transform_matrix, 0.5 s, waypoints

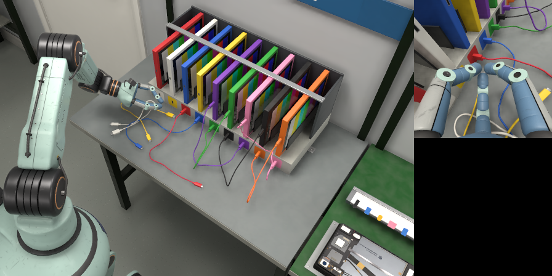R 526 126 84, 47 -80 -36, -74 -14 -65, 6, tips 0 -11 147, 9 6 147, -9 5 146. Base. Camera -179 -655 1205, 48 38 -79, 61 -79 -1
matrix: -0.471 -0.745 0.473 0.526 -0.579 -0.143 -0.802 0.126 0.665 -0.652 -0.364 0.084; gripper: 0.006; thumb: 0.000 -0.011 0.147; index: 0.009 0.006 0.147; middle: -0.009 0.005 0.146
base: 0.000 0.000 0.000

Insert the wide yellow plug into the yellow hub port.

matrix: -0.817 -0.491 0.303 0.528 -0.508 0.364 -0.780 0.134 0.273 -0.792 -0.547 0.070; middle: -0.010 0.005 0.146
